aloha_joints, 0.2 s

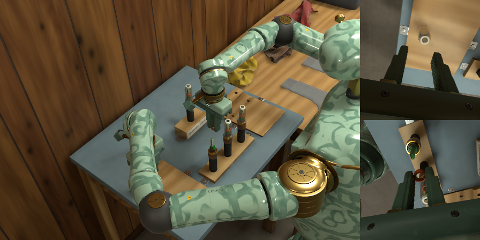R joints 107 1 -94 86 -112 105 -34, 428 62 200, 0 0 -100, 99 -10 0, 17. L joints 93 52 -87 95 123 -110 78, 505 292 139, -1 0 -100, -1 -100 0, 36. Torso joints 351. Base. Camera -116 784 1097, 50 -52 -69, -77 -63 -8
[1.615, 0.900, -1.526, 1.657, 2.150, -1.914, 1.360, 0.33, 1.870, 0.026, -1.649, 1.496, -1.954, 1.835, -0.588, 0.16, 0.351, 0.000, 0.000, 0.000]

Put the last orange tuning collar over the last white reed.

[1.615, 0.899, -1.526, 1.657, 2.150, -1.914, 1.360, 0.33, 1.843, -0.024, -1.661, 1.474, -1.961, 1.798, -0.628, 0.00, 0.351, 0.000, 0.000, 0.000]
